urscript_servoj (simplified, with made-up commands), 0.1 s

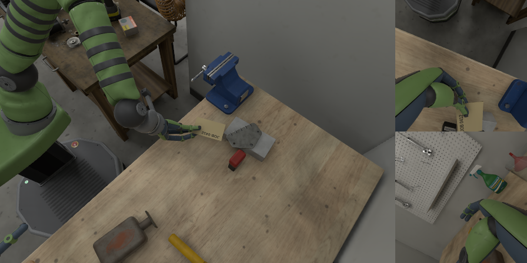R joints -11 26 2 134 -24 -58 81, 601 19 224, 31 95 -2, 95 -31 -2, 118, tips 15 -28 141, 23 110 144, 6 110 144. L joints 44 23 38 116 95 -52 103, 588 520 83, 52 77 -37, 22 30 93, 0, tips 15 -36 146, 23 -49 144, 6 -49 144. Torso joints 453. Camera 839 259 748, -32 34 -88, 73 68 0
right: servoj([-0.1865, 0.4566, 0.0288, 2.3343, -0.4131, -1.0202, 1.4148])
right: rq_move(0)
right: set_thumb([0.015, -0.028, 0.141])
right: set_index([0.023, 0.110, 0.144])
right: set_middle([0.006, 0.110, 0.144])
left: servoj([0.7677, 0.4062, 0.6597, 2.0322, 1.6526, -0.9130, 1.8035])
left: rq_move(255)
left: set_thumb([0.015, -0.036, 0.146])
left: set_index([0.023, -0.049, 0.144])
left: set_middle([0.006, -0.049, 0.144])
set_torso([0.453])

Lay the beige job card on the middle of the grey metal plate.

right: servoj([-0.1858, 0.4564, 0.0288, 2.3343, -0.4151, -1.0204, 1.4158])
left: servoj([0.6260, 0.5936, 0.6071, 1.7291, 1.7041, -1.1407, 1.8889])
left: set_thumb([0.015, -0.045, 0.145])
left: set_index([0.022, -0.045, 0.141])
left: set_middle([0.005, -0.045, 0.142])
